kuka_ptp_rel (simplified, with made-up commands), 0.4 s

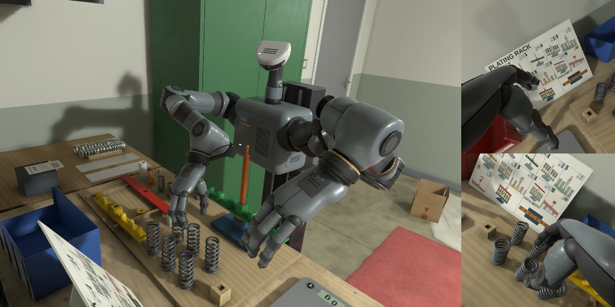R joints 101 20 -83 91 65 -63 90, 545 236 1034, -6 19 -98, 97 26 -1, 59, tips 16 9 123, 27 84 124, 6 84 125, -13 40 66. L joints 36 88 -1 79 98 -85 6, 560 529 1174, 0 -26 -97, -100 1 0, 96, tips 17 13 122, 29 -106 123, 6 -107 125, -18 -107 121. Torso joints 618. Camera 898 806 1486, -59 -72 -38, -79 61 6

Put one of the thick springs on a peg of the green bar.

R: PTP_REL {A1 -2.92, A2 -1.04, A3 -2.23, A4 0.13, A5 -4.00, A6 1.73, A7 2.08}
R: GRIP(43.8)
R: SET_thumb({thumb_x -0.1, thumb_y 7.8, thumb_z 0.0})
R: SET_index({index_x 0.0, index_y -9.5, index_z 0.1})
R: SET_middle({middle_x 0.0, middle_y -8.6, middle_z 0.0})
L: PTP_REL {A1 -0.16, A2 0.10, A3 0.13, A4 0.23, A5 0.05, A6 0.03, A7 0.15}
